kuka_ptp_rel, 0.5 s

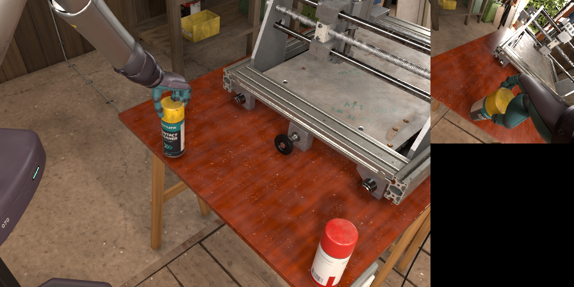R joints -32 42 28 110 66 -18 -74, 361 425 169, 1 0 -100, 64 77 1, 57, tips 14 10 124, 25 80 125, 6 82 124, -10 43 56, -22 42 51. Torso joints 742. Camera 553 -389 804, -7 73 -68, 100 9 0

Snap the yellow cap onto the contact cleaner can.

PTP_REL {A1 1.31, A2 2.15, A3 1.98, A4 0.64, A5 -6.26, A6 -3.19, A7 4.64}
GRIP(41.7)
